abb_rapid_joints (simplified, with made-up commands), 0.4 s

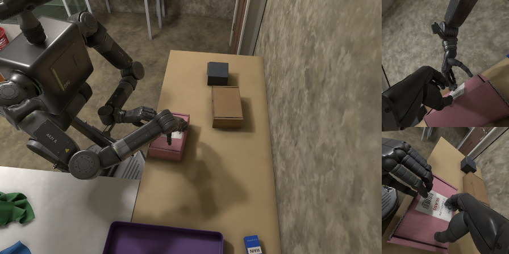R joints 67 19 -69 78 82 -71 -36, 491 -2 94, 0 -12 -99, 4 99 -12, 73, tips 15 3 124, 21 93 125, 5 90 125, -13 91 122, -27 93 108. L joints 28 16 -87 110 -68 -98 85, 396 16 104, 83 14 -53, -53 -9 -85, 24, tips 15 -26 124, 21 -64 126, 4 -65 125, -13 -65 121, -27 -67 110. Torso joints 321. Base. Camera 743 -601 1053, -16 56 -81, 96 29 1
T_ROB_R: MoveAbsJ [66.6,19.4,-69.3,78.4,81.7,-71.0,-36.2], v10, fine, tool0;
T_ROB_R: g_MoveTo 73.4;
T_ROB_R: Set_thumb [14.7,3.0,124.3];
T_ROB_R: Set_index [21.0,93.4,124.8];
T_ROB_R: Set_middle [4.6,89.6,124.6];
T_ROB_R: Set_ring [-12.7,91.3,121.7];
T_ROB_R: Set_little [-27.2,92.8,107.9];
T_ROB_L: MoveAbsJ [28.2,16.4,-87.1,109.7,-67.6,-98.4,85.0], v10, fine, tool0;
T_ROB_L: g_MoveTo 23.6;
T_ROB_L: Set_thumb [15.1,-26.0,124.5];
T_ROB_L: Set_index [20.5,-64.4,125.5];
T_ROB_L: Set_middle [4.4,-64.8,125.3];
T_ROB_L: Set_ring [-12.6,-65.4,121.2];
T_ROB_L: Set_little [-27.3,-67.0,109.5];
Set_torso [321.1];
Set_base [0.0,0.0,0.0];

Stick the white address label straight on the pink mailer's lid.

T_ROB_R: MoveAbsJ [66.6,19.1,-69.9,77.7,81.3,-71.4,-36.0], v10, fine, tool0;
T_ROB_R: g_MoveTo 75.5;
T_ROB_R: Set_thumb [14.0,2.9,124.4];
T_ROB_R: Set_index [21.1,91.3,125.8];
T_ROB_R: Set_middle [3.6,95.4,126.5];
T_ROB_R: Set_ring [-12.6,91.4,121.7];
T_ROB_R: Set_little [-27.2,92.8,108.0];
T_ROB_L: MoveAbsJ [25.9,15.9,-87.1,110.7,-70.1,-98.8,83.5], v40, fine, tool0;
T_ROB_L: g_MoveTo 20.7;
T_ROB_L: Set_thumb [15.1,-29.0,124.5];
T_ROB_L: Set_index [20.5,-64.2,125.5];
T_ROB_L: Set_middle [4.4,-64.8,125.2];
T_ROB_L: Set_ring [-12.6,-65.5,121.2];
T_ROB_L: Set_little [-27.2,-66.2,109.5];
